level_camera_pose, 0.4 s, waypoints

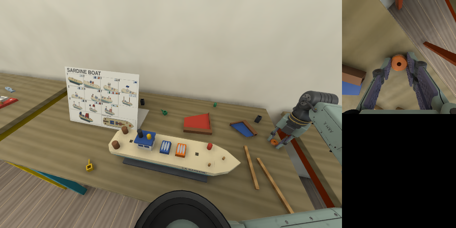R 515 515 340, 0 100 0, 59 0 -81, 32. Base. Head 12 44. Camera 1333, 0 70 72, 100 0 0
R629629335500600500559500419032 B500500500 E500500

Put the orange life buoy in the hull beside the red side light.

R624617333500600500560500420000
